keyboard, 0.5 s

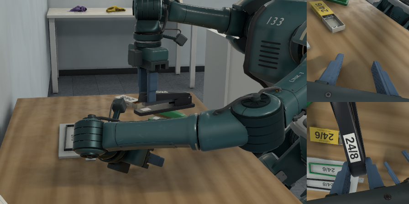R -10 301 1034, 0 100 -1, 54 -1 -84, 28. L -8 410 907, 50 50 71, 82 -1 -57, 54. Base. Camera 445, 0 29 96, 100 -1 0

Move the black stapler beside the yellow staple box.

R> d40 f82 s54 q21 x13
